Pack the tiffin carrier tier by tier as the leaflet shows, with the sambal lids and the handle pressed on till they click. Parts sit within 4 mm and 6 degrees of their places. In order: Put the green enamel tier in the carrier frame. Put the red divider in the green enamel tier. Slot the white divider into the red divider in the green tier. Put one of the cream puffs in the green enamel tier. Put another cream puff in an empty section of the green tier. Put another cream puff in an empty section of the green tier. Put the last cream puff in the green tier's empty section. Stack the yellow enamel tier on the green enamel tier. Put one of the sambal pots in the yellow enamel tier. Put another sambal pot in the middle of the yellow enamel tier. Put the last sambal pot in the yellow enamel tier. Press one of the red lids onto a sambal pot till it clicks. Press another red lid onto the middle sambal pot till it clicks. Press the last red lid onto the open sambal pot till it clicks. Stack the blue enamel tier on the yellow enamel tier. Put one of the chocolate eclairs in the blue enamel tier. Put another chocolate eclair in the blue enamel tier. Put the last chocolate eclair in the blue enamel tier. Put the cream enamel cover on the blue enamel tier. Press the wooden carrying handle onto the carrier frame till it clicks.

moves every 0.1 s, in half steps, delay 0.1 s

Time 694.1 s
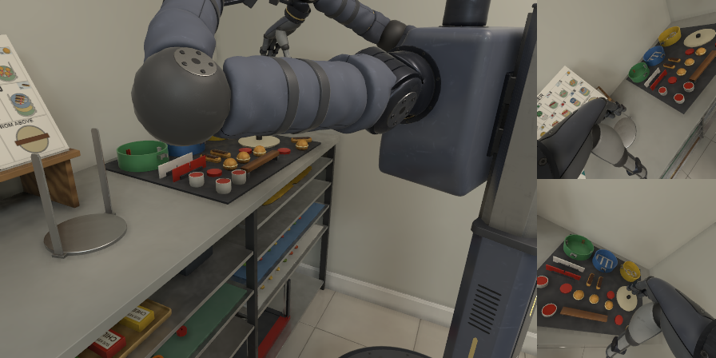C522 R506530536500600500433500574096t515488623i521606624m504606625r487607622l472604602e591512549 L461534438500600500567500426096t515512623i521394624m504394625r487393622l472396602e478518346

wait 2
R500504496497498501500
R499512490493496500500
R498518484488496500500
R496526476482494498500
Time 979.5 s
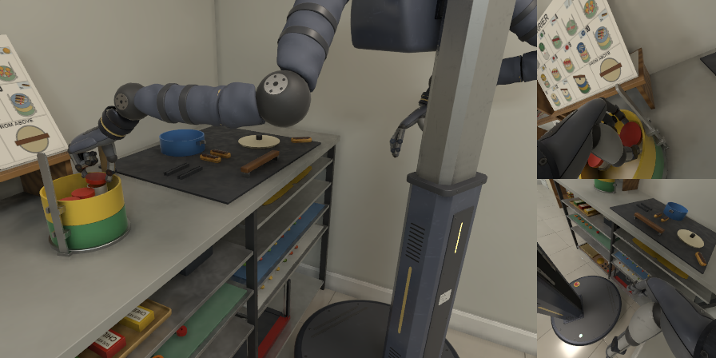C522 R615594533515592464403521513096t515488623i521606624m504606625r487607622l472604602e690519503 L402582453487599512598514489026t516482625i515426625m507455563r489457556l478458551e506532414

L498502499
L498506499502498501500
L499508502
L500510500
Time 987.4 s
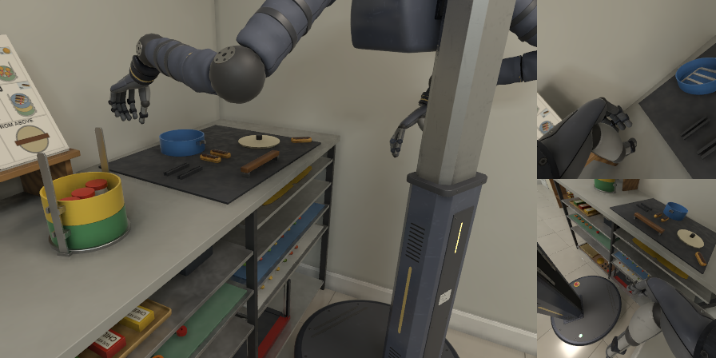C522 R615593533515592464403521513096t515488623i521606624m504606625r487607622l472604602e690519503 L414561504491598515577517439023t515471624i521434625m504432625r487432622l472430609e487522418

L527546598506530509500i500499500
L527544598506530509500
L527546601507532507500
L526544600509532508500
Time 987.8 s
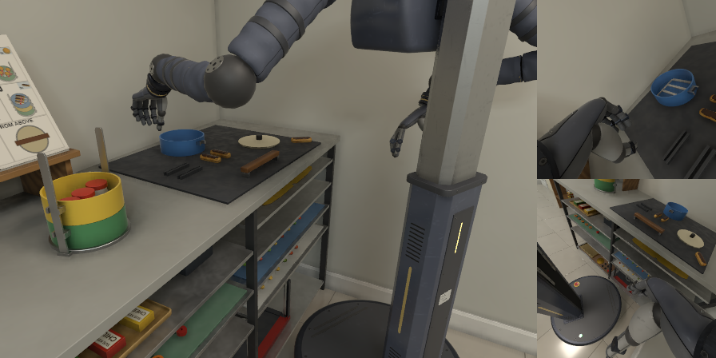C522 R615593533515592464403521513096t515488623i521606624m504606625r487607622l472604602e690519503 L420572528489597522557524422025t515473624i521433626m504433626r487432622l472430609e481527431

L526544600509532508500
L526546600508532505500
L524546599508530505500
L524544596510528507500
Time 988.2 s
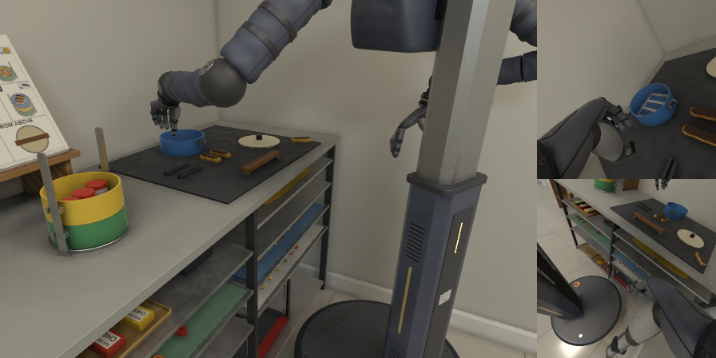C522 R615593533515592464403521513096t515488623i521606624m504606625r487607622l472604602e690519503 L425581547490595528539530413025t515473624i521433626m504433626r487432622l472430609e477529442

L521538585508526505500
L518532571507522504500
L513524554505516503500
L511516538505512503500
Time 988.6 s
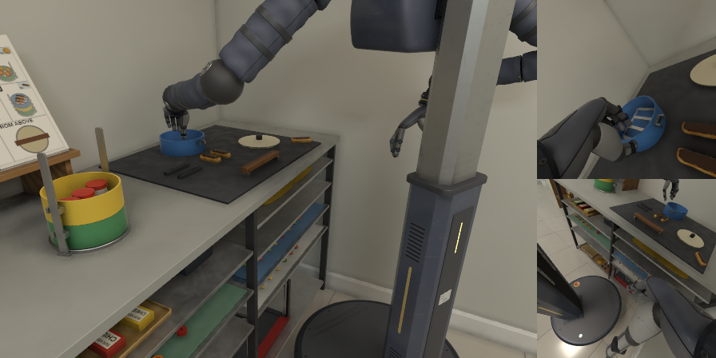C522 R615594533515592464403521513096t515488623i521606624m504606625r487607622l472604602e690519503 L430589566493593535521536409025t515473624i521433626m504433626r487432622l472430609e476532461

L505506518
L501502506
hold
hold
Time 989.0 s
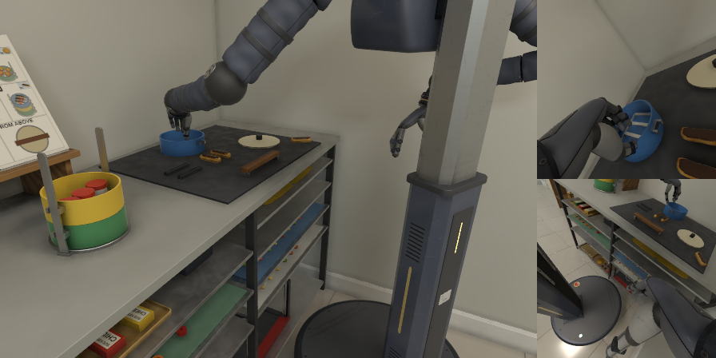C522 R615594533515592464403521513096t515488623i521606624m504606625r487607622l472604602e690519503 L430590568493593537518538409025t515473624i521433626m504433626r487432622l472430609e477533464

hold
L501516498500502500500
L501532498
L500544500
L500550500
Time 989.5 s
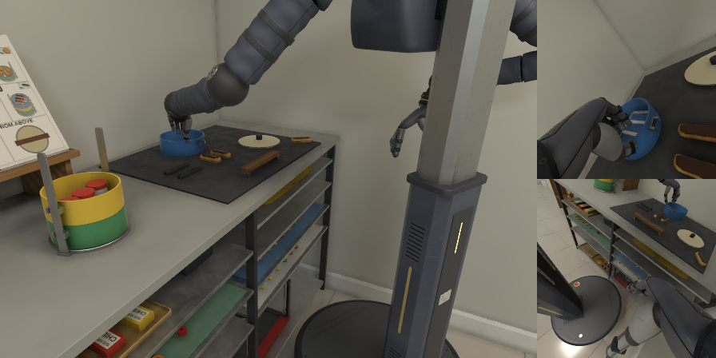C522 R615593533515592464403521513096t515488623i521606624m504606625r487607622l472604602e690519503 L430594568493593537517538409025t515473624i521433626m504433626r487432622l472430609e479535467

L500544500
L500530500
L498514499500502500500
hold
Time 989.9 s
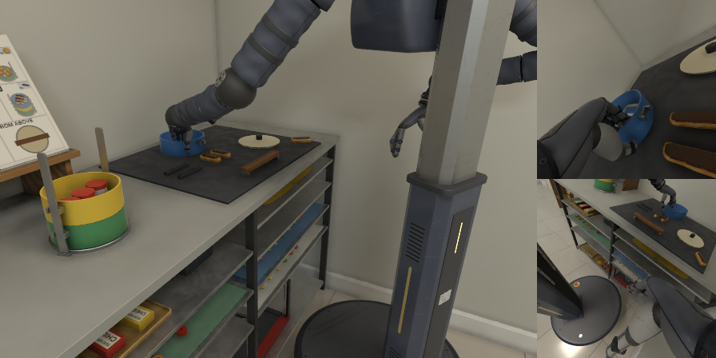C522 R615594533515592464403521513096t515488623i521606624m504606625r487607622l472604602e690519503 L430602568493593537517538409025t515473624i521433626m504433626r487432622l472430609e482537473

hold
Lt500496500i500505500m500505500r500505500l500504500
Lt500495500i500506500m500506500r500506500l500505500
Li500506500m500506500r500506500l500506500
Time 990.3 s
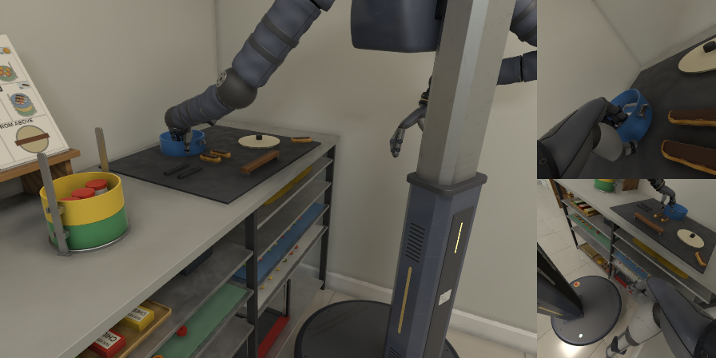C522 R615594533515592464403521513096t515488623i521606624m504606625r487607622l472604602e690519503 L430603568494593537516538409021t515471624i521436626m504436626r487435622l472432609e482537473

Lt500496500i500507500m500506500r500506500l500506500
Lt500496500i500506500m500506500r500506500l500506500
Lt500496500i500507499m500506499r500506499l500501500
Lt500496500i500507499m500506499r500506499
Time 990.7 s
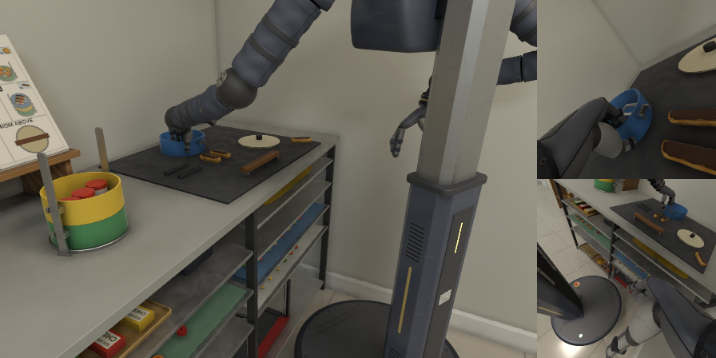C522 R615594533515592464403521513096t515488623i521606624m504606625r487607622l472604602e690519503 L430603568494593537516538409008t515466624i521443626m504443626r487443622l472439610e482537473

Lt500496500i500501500m500505500r500506500
Lt500497499i500502499m500500499r500506500l500501500
Lt500490497i499506498m500500499
Lt501485494i499510496m500501498r501503499l500502499
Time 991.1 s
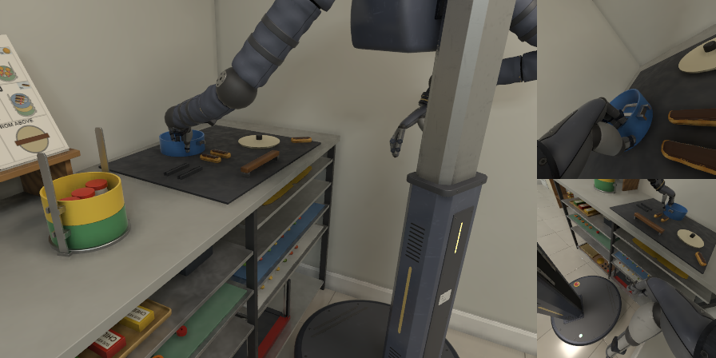C522 R615594533515592464403521513096t515488623i521606624m504606625r487607622l472604602e690519503 L430603568494593537516538409003t516464625i521445626m504448624r487449622l472439610e482537473

Lt501488496i499508497r501503499
L500498500t501488496i500508497m500502500
L500484500r500503498
L502468501t500488496
L500452500t500487495
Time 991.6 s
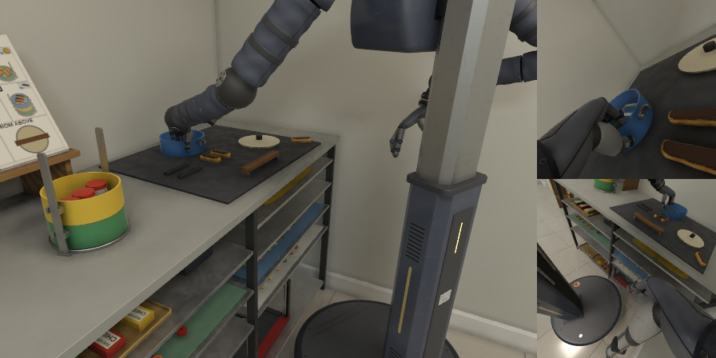C522 R615594533515592464403521513096t515488623i521606624m504606625r487607622l472604602e690519503 L430601568494593537516537409001t516463624i521447625m504449624r487449622l472440609e481536470

L500446500t500485495i499509497m500501499
L500452500t500483494i499510497m500502499
L503466499t500482494i499511496
L503482499
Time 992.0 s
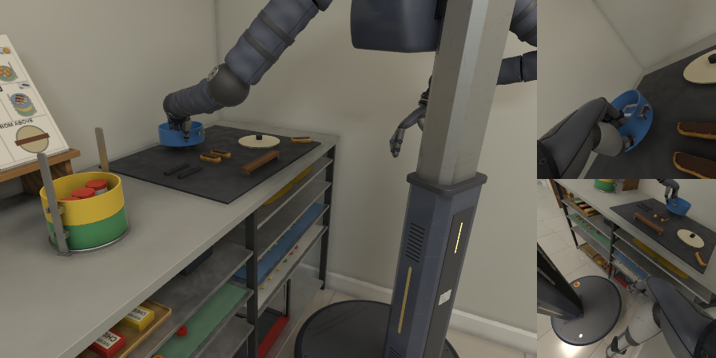C522 R615593533515592464403521513096t515488623i521606624m504606625r487607622l472604602e690519503 L430592568494593537516537409000t516463624i521447626m504449624r487449622l472440609e478534466

Li499510496
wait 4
L500496500
hold
L500496500
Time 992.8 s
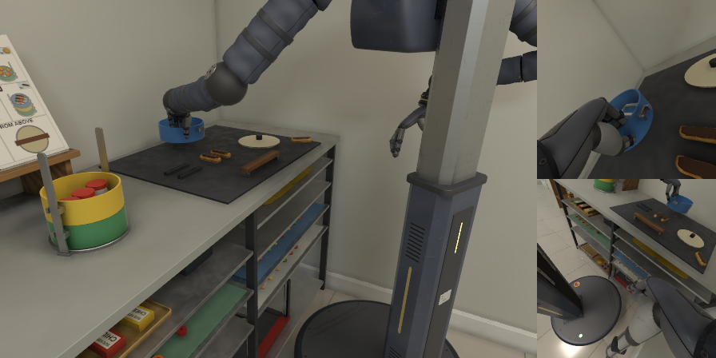C522 R615594533515592464403521513096t515488623i521606624m504606625r487607622l472604602e690519503 L430590568494593537516537409000t516463624i522447626m504450624r487449622l472440609e477533465

hold
hold
L500482500
L499466497502498501500
L500448493502496501500
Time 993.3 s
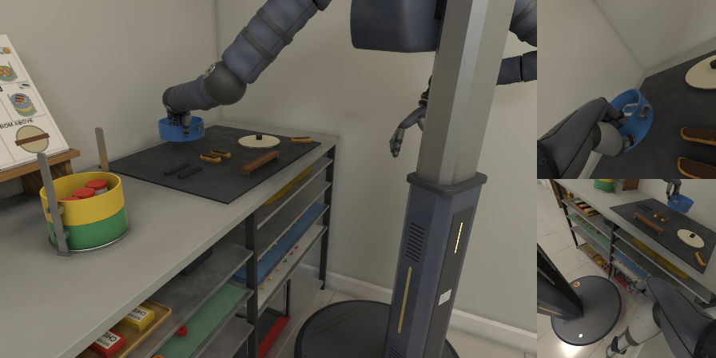C522 R615594533515592464403521513096t515488623i521606624m504606625r487607622l472604602e690519503 L430587568494593537517537409000t516463624i522447626m504450624r487449622l472440609e476532463

L501436487502494501500
L497420475502488501500
L497414460502482501500t500482493r501504498l500500501
L495418445503472499500
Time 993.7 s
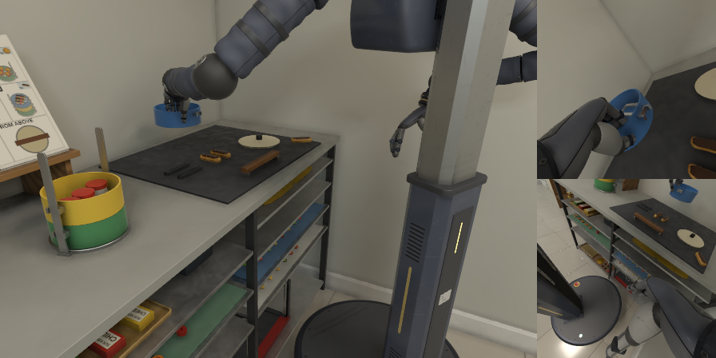C522 R615594533515592464403521513096t515488623i521606624m504606625r487607622l472604602e690519503 L429571562490593536524537411000t516463624i522447626m504450624r487449622l472439609e472527452

L493426434503466499500
L490438427502462501500l501502499
L490450424502462501500
L490464424500462500500
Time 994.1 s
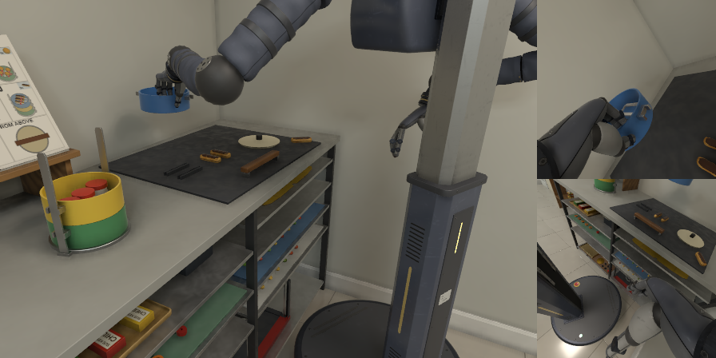C522 R615593533515592464403521513096t515488623i521606624m504606625r487607622l472604602e690519503 L427558547480592533547538420000t516463624i522447626m504450624r487449622l473440609e479529438

L490470424500462500500l499499500
L490476424499460502500
L490480424499460502500
L490482424500462500500
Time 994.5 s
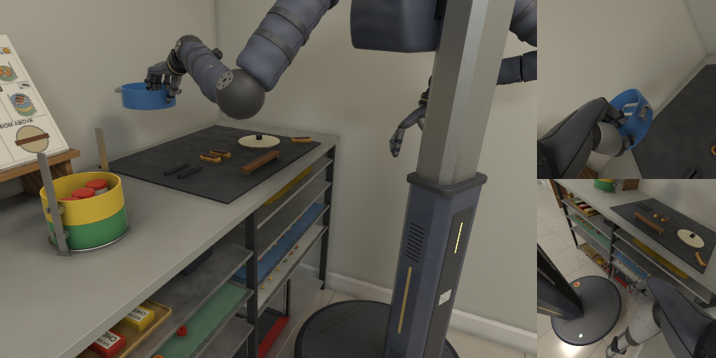C522 R615593533515592464403521513096t515488623i521606624m504606625r487607622l472604602e690519503 L424552531471592526567539437000t516463624i522447626m504450624r487449622l472439609e489535432

L491482422500462500500
L490484424499462502500
L491484425499462502500
L491484425499460502500
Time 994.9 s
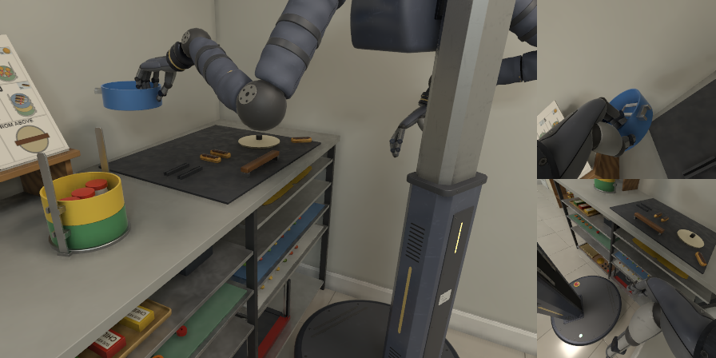C522 R615593533515592464403521513096t515488623i521606624m504606625r487607622l472604602e690519503 L422548514465592517582539458000t516463624i522447626m504450624r487449622l472439609e499539430

L491484425499460502500
L488484426497462501500
L488484426497462501500
L488486426498462499500
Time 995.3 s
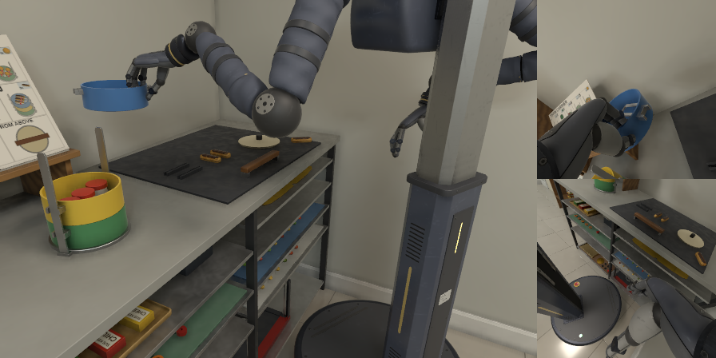C522 R615593533515592464403521513096t515488623i521606624m504606625r487607622l472604602e690519503 L419544498461592506590540482000t516463624i522447626m504450624r487449622l472439609e505542431

L490486427500462500500
L490486427497462501500
L490488427497462501500
L488492426497462501500e500504507
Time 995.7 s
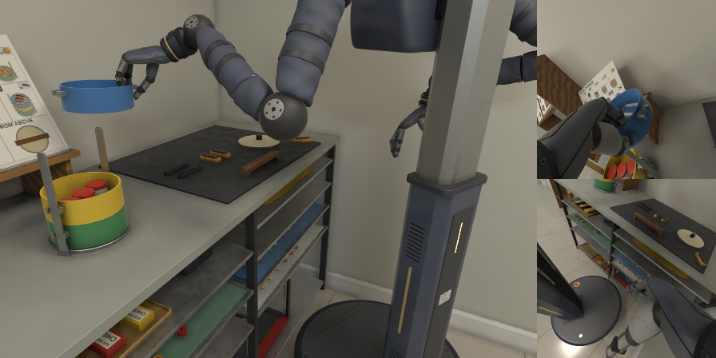C522 R615593533515592464403521513096t515488623i521606624m504606625r487607622l472604602e690519503 L417540481460592495591540508000t516463624i522447626m504450624r487449622l472439609e508544433

L488498426498462499500t498483493l501501500e498502506
L488504426498462499500e499502509
L489510429497462501500
L489522433497464501500
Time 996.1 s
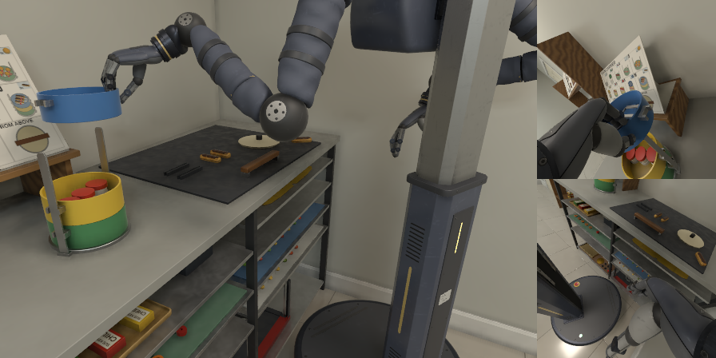C522 R615593533515592464403521513096t515488623i521606624m504606625r487607622l472604602e690519503 L414541465464592484586539533000t516463624i522447626m504450624r487449622l472439609e508545435

L490536441497468501500
L494546458497478501500
L497548475499488502500
L500540488499494502500e517502496
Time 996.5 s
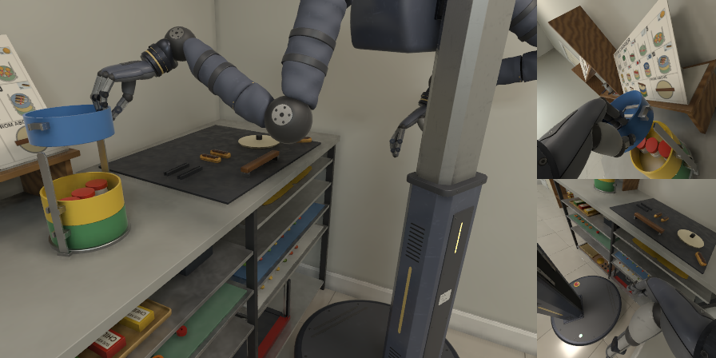C522 R615593533515592464403521513096t515488623i521606624m504606625r487607622l472604602e690519503 L412550455468592478579539547000t516463624i522447626m504450624r487449621l473439609e511546437

L502528497
L500510500
L500502500497500501500
hold
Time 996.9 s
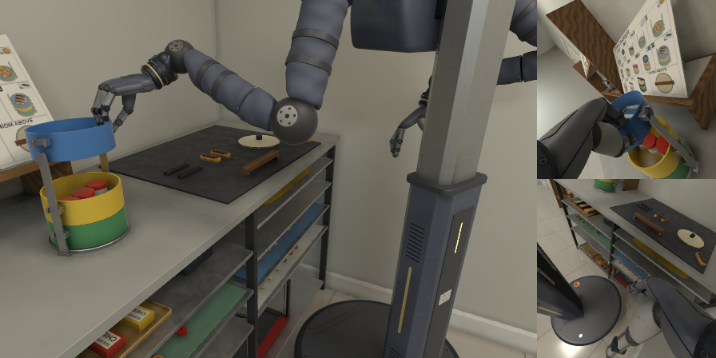C522 R615593533515592464403521513096t515488623i521606624m504606625r487607622l472604602e690519503 L412554454468592477578540548000t516463624i522447626m504450624r487449621l473439609e513546436

L502498501
hold
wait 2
L503500499500504507500
L504504498501508510500t497483494l499501500
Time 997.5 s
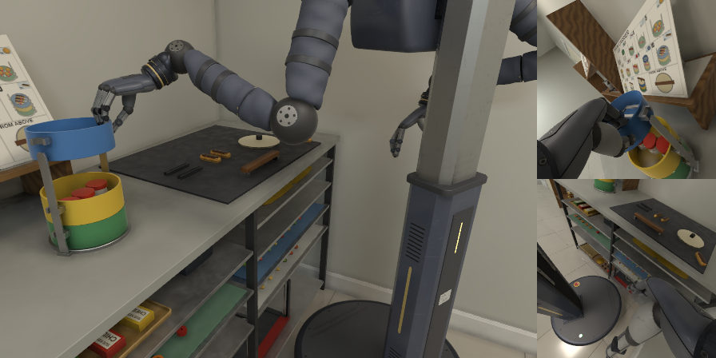C522 R615593533515592464403521513096t515488623i521606624m504606625r487607622l472604602e690519503 L412554455467592477578540548000t516463624i522447626m504450624r487449621l473439609e514546435

L505508496500508507500
L504508498
L502508501
L501508503
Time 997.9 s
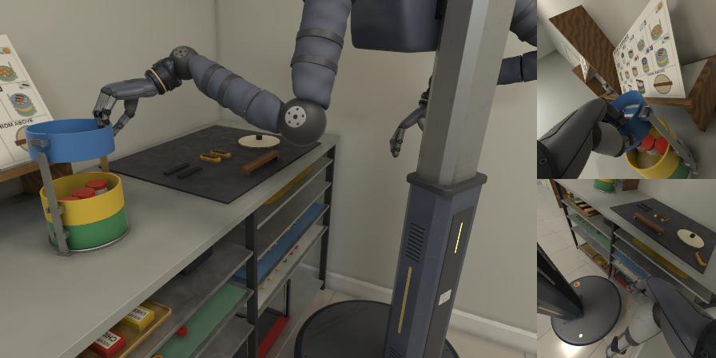C522 R615593533515592464403521513096t515488623i521606624m504606625r487607622l472604602e690519503 L413556454463590479579543544000t516463624i521447626m504450624r487449621l472440609e517546434

L501504503
L502502504
L502504504
L502506501
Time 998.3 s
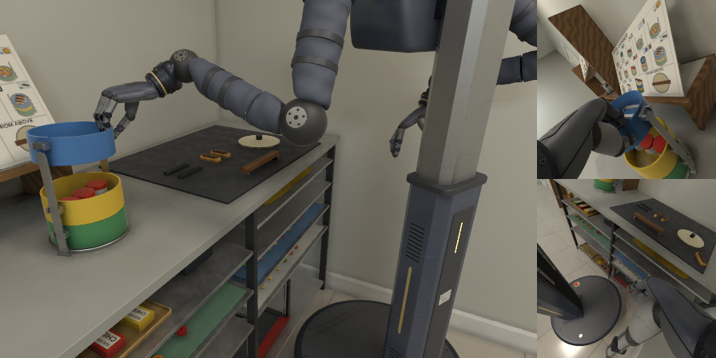C522 R615593533515592464403521513096t515488623i521606624m504606625r487607622l472604602e690519503 L413558455463590479579543544000t516463624i521447626m504450624r487449621l472440609e517547434

L500506500502500501500
L501508498504500500500i499511495l500502500
L501508498506500499500
L501506498506500499500
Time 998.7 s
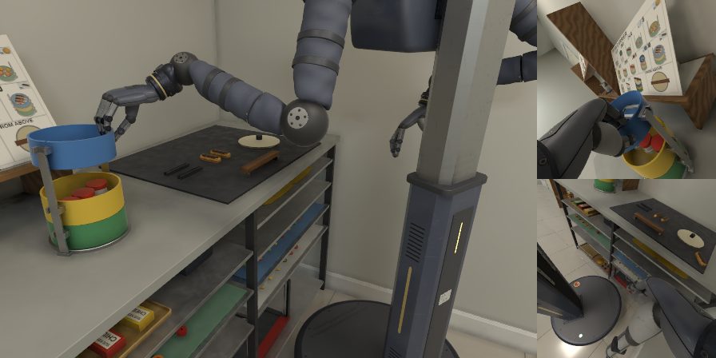C522 R615593533515592464403521513096t515488623i521606624m504606625r487607622l472604602e690519503 L413560455463591481579541546000t516463624i522447625m504450624r487449621l472440609e518547434

L501502498
hold
hold
hold
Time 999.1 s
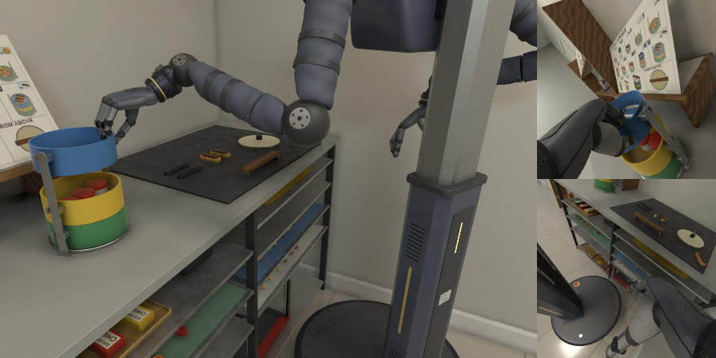C522 R615593533515592464403521513096t515488623i521606624m504606625r487607622l472604602e690519503 L413561455464592483579540546000t516463624i522447625m504450624r487449621l472440610e518547434

hold
L500514500
L500532500
L502546501l500503499
L502546501e512502500
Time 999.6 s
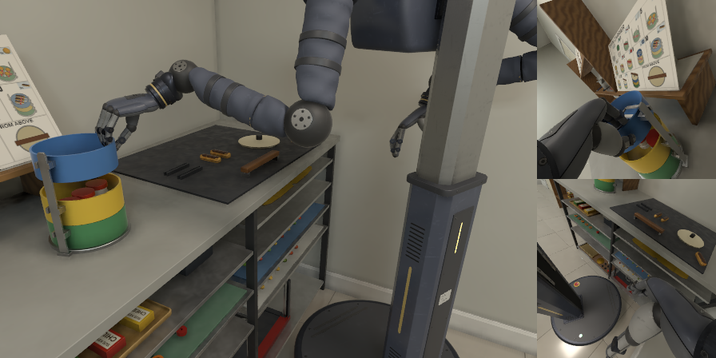C522 R615593533515592464403521513096t515488623i521606624m504606625r487607622l472604602e690519503 L413567454464592483579540546000t516463624i522447625m504450624r487449621l472440609e520548435

L503536499
L501524498
L501516498
L500512500502500501500t497487495i499508497r501503499l500501500
